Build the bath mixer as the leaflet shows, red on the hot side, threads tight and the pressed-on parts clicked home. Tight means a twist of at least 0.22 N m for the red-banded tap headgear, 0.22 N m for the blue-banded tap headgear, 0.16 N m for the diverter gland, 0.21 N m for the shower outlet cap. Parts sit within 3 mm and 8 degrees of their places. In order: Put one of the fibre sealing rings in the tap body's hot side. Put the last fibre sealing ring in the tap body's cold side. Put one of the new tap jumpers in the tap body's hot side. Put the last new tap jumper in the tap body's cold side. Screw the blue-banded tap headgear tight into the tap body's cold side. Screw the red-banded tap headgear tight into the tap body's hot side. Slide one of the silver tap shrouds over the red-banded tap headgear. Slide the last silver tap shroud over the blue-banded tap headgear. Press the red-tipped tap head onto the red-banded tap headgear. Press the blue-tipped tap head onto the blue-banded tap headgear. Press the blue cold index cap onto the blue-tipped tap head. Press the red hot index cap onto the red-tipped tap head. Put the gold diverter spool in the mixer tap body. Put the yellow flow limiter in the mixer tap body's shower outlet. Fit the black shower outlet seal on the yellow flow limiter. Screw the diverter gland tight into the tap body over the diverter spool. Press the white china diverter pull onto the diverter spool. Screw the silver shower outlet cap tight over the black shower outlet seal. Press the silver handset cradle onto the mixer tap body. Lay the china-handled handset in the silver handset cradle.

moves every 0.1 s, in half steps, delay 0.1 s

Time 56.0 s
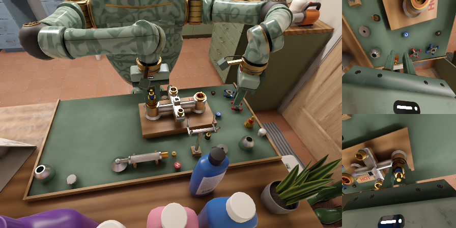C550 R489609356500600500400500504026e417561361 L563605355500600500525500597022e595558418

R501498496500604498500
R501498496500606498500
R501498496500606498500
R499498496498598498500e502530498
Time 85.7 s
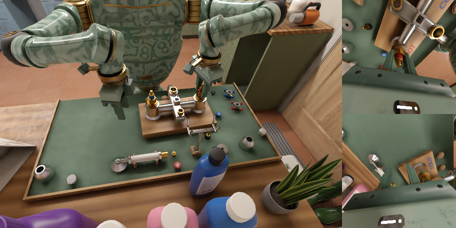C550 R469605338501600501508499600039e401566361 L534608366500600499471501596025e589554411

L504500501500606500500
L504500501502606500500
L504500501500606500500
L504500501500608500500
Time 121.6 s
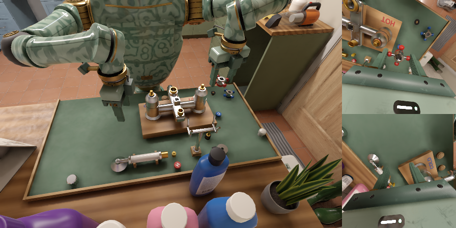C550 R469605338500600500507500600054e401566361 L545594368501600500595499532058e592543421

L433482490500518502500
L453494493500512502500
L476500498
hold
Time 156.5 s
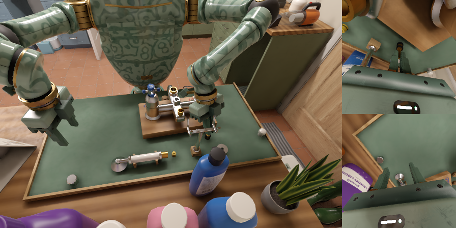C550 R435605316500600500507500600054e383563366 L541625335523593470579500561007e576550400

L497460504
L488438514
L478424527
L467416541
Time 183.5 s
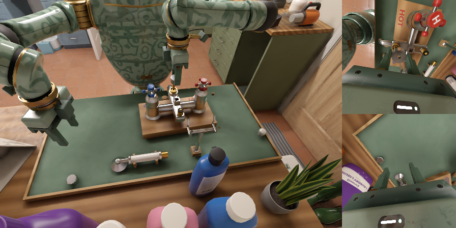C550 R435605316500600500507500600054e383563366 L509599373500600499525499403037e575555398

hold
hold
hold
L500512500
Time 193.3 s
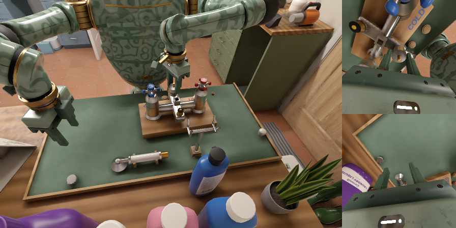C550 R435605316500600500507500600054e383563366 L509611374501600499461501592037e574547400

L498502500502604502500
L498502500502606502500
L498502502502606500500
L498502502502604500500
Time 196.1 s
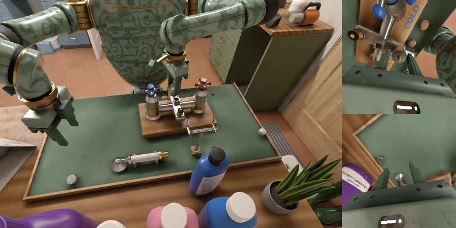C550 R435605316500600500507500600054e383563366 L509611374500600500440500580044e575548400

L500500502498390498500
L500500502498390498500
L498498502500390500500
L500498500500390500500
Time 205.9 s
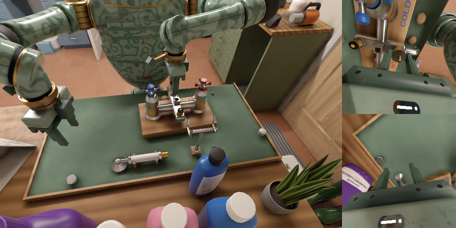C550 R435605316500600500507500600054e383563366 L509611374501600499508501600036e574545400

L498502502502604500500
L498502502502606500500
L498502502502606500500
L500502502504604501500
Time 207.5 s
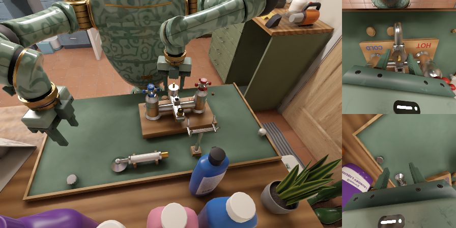C550 R435605316500600500507500600054e383563366 L509611374501600499600499494046e573541401

L502458500
L515436494500496500500
L530420488500490500495
L552418480500484500500
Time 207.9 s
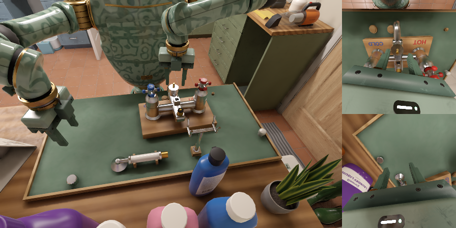C550 R435605316500600500507500600054e383563366 L512599373500600499600500497040e575535406

L571428471500478500500
L586448465500474500500
L593470462500472498500
L597496460500470498500
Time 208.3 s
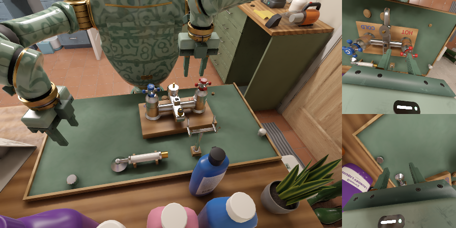C550 R435605316500600500507500600054e383563366 L529587366500600500599500515041e582532415

L599518461500470498500
L597534460500470498500
L595544460498472498500
L593550464498472498500
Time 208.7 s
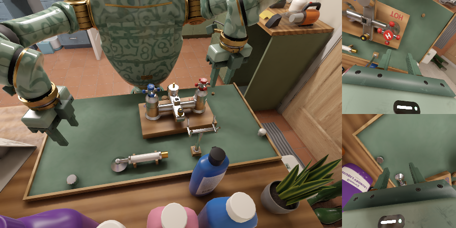C550 R435605316500600500507500600054e383563366 L553594357500600500592500539041e588538418

L590554465500472498500
L589558463498474498500
L587560463498474498500
L586562465498474500500
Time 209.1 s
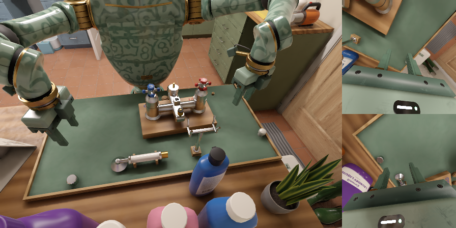C550 R435605316500600500507500600054e383563366 L571606349500600500583500556041e591545418

L586562467498474500500
L582560468498476498500
L574554469498478498500
L556544476498482498500
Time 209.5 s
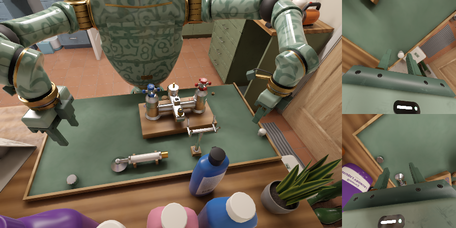C550 R435605316500600500507500600054e383563366 L587617343500600500573500568041e591553414

L539532486498488498500
L519516493
hold
hold
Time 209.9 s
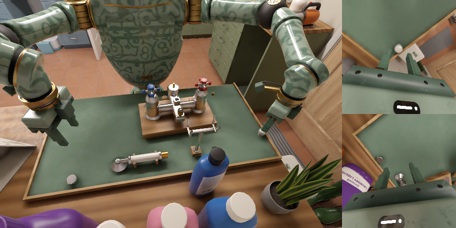C550 R435605316500600500507500600054e383563366 L592621341500600499569500572041e591556412

hold
L498514502
L496526501
L496536501
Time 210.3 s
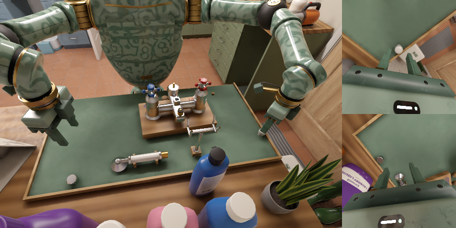C550 R435605316500600500507500600054e383563366 L591624341501600499569500572041e591557412

L498536500
L500532502
L500522502
L500510502500498500500
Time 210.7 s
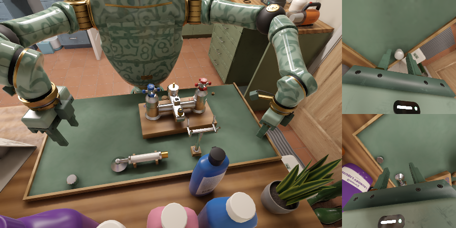C550 R435605316500600500507500600054e383563366 L591631341501600499569500572041e591561411

hold
hold
L500500500500500500460
hold
hold
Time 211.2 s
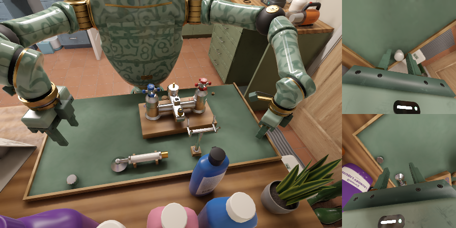C550 R435605316500600500507500600054e383563366 L591632341501600500569500573027e591561411

hold
L500498502
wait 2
L498484502
L496470501
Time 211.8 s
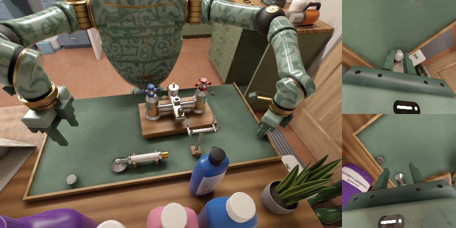C550 R435605316500600500507500600054e383563366 L591630341501600500568500573023e591560411

L480460501
L459454504
L437444504e490460498
L420436506
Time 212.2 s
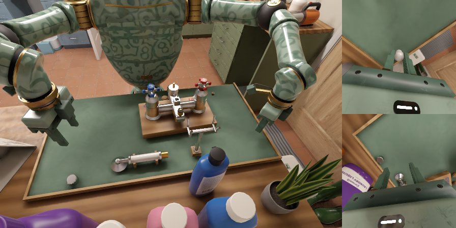C550 R435605316500600500507500600054e383563366 L583621341501600499569500573023e590554412

L414430509
L415430513
L414432519
L413432523
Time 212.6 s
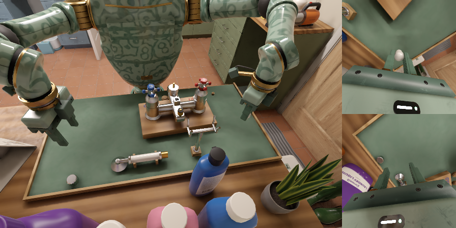C550 R435605316500600500507500600054e383563366 L564606344501600499569500573023e587545412

L413434527
L412438531
L411448537
L409456540
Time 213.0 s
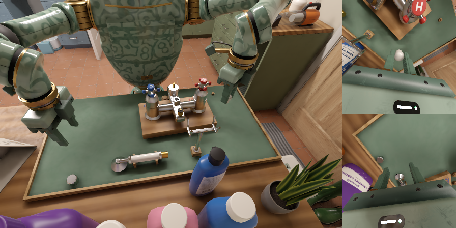C550 R435605316500600500507500600054e383563366 L545593350501600499569500573023e582537411

L406468546
L405482552
L408498559502500502500
L411514563
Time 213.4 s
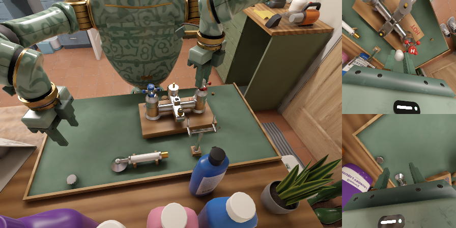C550 R435605316500600500507500600054e383563366 L525589360501600499569500573023e577533409

L421530565
L432538560
L450532547
L467524531
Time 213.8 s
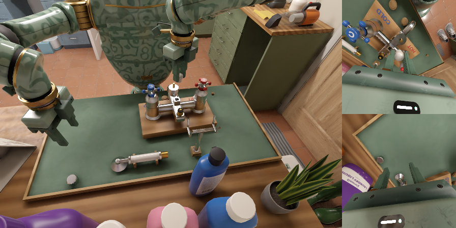C550 R435605316500600500507500600054e383563366 L510596373501600499569500573023e574535405

L483512516
L495504507502500500500
hold
hold
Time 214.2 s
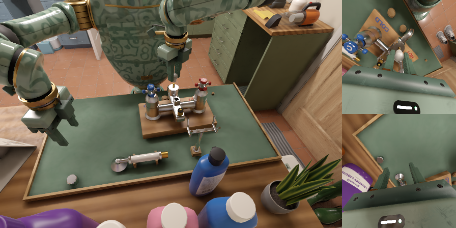C550 R435605316500600500507500600054e383563366 L508597374500600500569500573023e573536404

L500508500
L500518502
L500520502
L500516500
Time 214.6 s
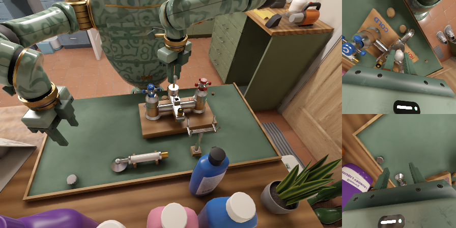C550 R435605316500600500507500600054e383563366 L508601374500600500569500573023e573537403

L500514502
L500516502
L500516502
L500518500
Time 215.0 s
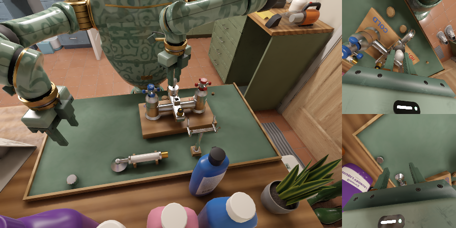C550 R435605316500600500507500600054e383563366 L508603374500600500569500573023e573539403

L500518500
hold
L500508500
L500500500
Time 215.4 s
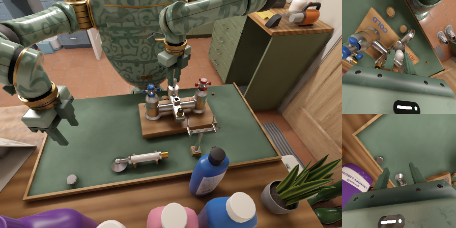C550 R435605316500600500507500600054e383563366 L508603374501600500569500573023e573539402

L500494500
L500488500
L500488502
hold
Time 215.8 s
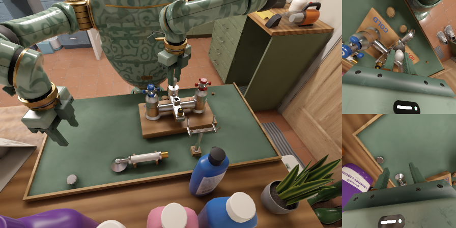C550 R435605316500600500507500600054e383563366 L508602374500600500569500573023e573538403

hold
L500500502
L500506502498500500511
hold
hold
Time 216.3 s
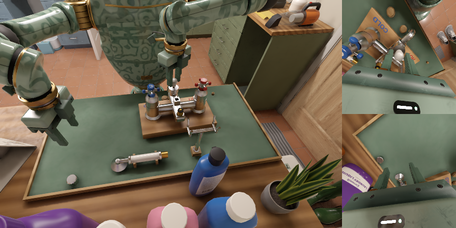C550 R435605316500600500507500600054e383563366 L508603374500600499569500573034e573539403

hold
R500500500500502500492 L500496502
R499510492500514500500 L500482502
R499522482500528500500 L502468500
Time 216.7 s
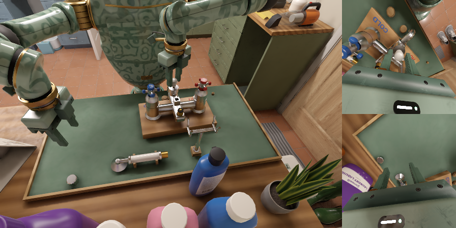C550 R435606315500600500512499599046e384564366 L508601374500600499569501573034e573538403

R497534467500548500500 L516462502
R497540455500564500500 L537464508
R496544447498574500500 L567470514
R496546445498578500500 L588476518e561494564
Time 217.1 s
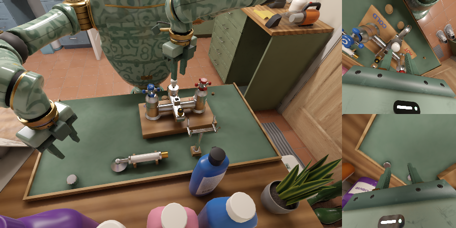C550 R434614306500600501553499585046e390569364 L516594376500600499569501573034e579535410

R496544447498574500500 L600484520e566502573
R495542453500568500500 L604490520e563510577
R496534463500552500500 L606502523
R498524475498534500500 L604512520
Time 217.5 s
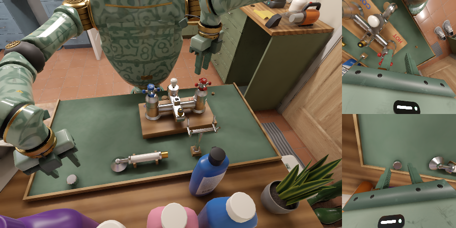C550 R433624297500600501587499550046e401574361 L538592380499600499569501573034e593538427

R500512488496516499500 L602526520
L598534519
L592540520
R498498500500500500500 L584540517
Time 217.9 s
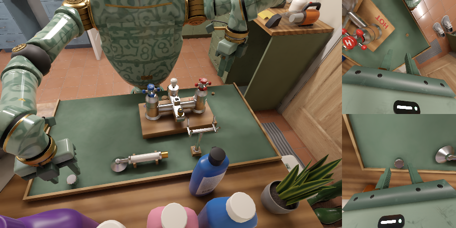C550 R433625295500600500590500543046e402575361 L559599384499600499569501573034e603547442

L565532514
R500498502 L541524508
L520512503
L506504501
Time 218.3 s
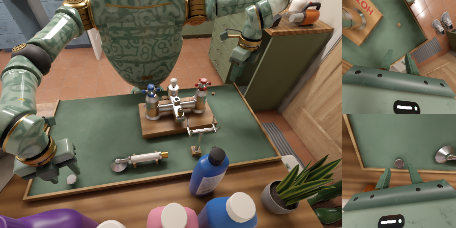C550 R433625295500600500590500543046e402575361 L569605386500600499569501573034e606553448

hold
hold
R500512502
R502524502
R502534502
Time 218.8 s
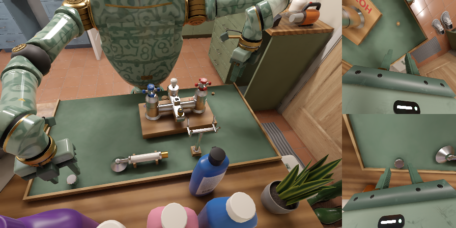C550 R433627295500600500590500543046e402576361 L569605386500600499569500573034e606553448

R500536500
R500532500
R500520500
R500510502
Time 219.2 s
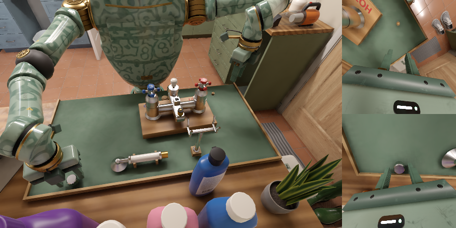C550 R433635295500600500590500543046e403580362 L569605386500600499569500573034e606553448

hold
hold
R500498500500500500460
R500498500500500500460
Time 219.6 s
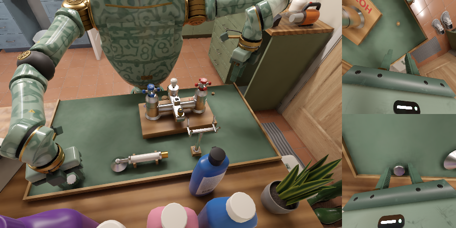C550 R433635295500600500590500543038e403580362 L569605386500600499569500573034e606553448

R500498502500500500462
hold
hold
hold
R500486500
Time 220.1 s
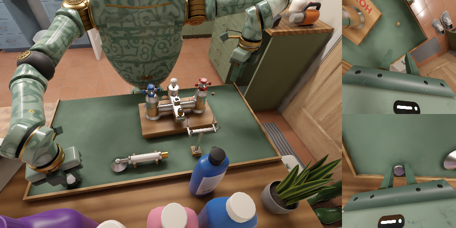C550 R433635296500600500590500543029e402580362 L569605386500600499569500573034e606553448

R504474503500496500500
R514472512500480500500
R529476523500460500500
R544476531500440500500
